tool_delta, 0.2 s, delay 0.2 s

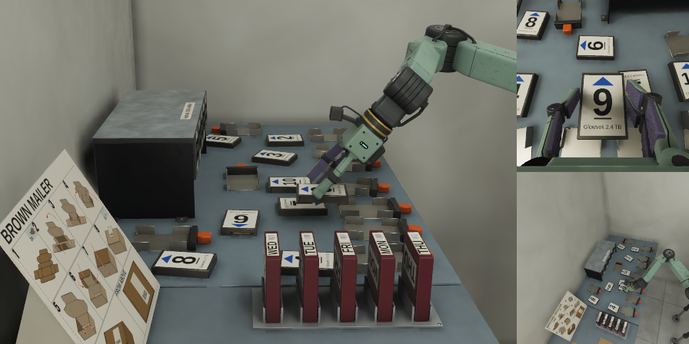R 120 463 1305, -65 76 4, 5 0 100, 69. Base. Camera 549, 0 32 95, 100 0 0

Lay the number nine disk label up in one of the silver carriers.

R450560480503499496491 B500500500
